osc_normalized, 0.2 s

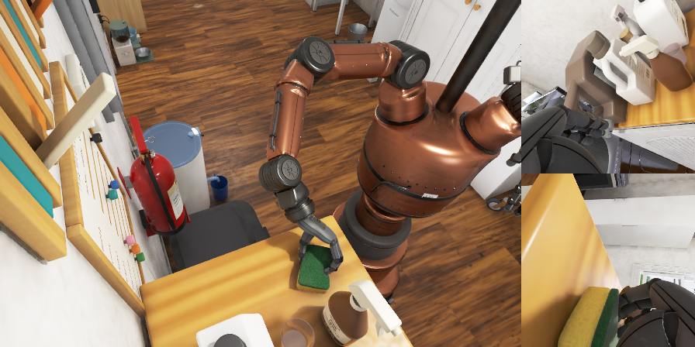R 635 -221 18, 61 15 -78, -13 99 9, 47, tips 12 8 105, 17 68 106, 3 67 105, -11 62 102. L 513 19 300, 0 0 -100, -100 0 0, 81, tips 13 10 103, 18 -89 104, 3 -89 105, -11 -90 102. Camera 965 -249 739, -56 -20 -80, -38 93 4

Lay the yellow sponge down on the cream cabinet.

[-0.052, 0.109, 0.003, 0.000, 0.000, 0.000, 0.19, 0.000, -0.006, 0.000, 0.000, 0.000, 0.000, 0.000, 0.000, 0.000, 0.000, 0.000, 0.000, 0.000, 0.000, 0.000, 0.000, 0.000, 0.000, -1.00, 0.000, 0.000, 0.000, 0.000, 0.000, 0.000, 0.000, 0.000, 0.000, 0.000, 0.000, 0.000]
